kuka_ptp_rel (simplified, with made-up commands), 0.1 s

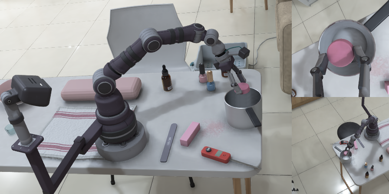R joints -34 52 15 58 31 45 12, 345 228 135, 38 10 -92, 6 -99 -8, 44. Camera 712 -852 908, -46 69 -56, 88 44 -19

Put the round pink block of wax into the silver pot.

PTP_REL {A1 0.57, A2 0.82, A3 0.51, A4 1.07, A5 -0.50, A6 -1.82, A7 0.46}
GRIP(32.0)
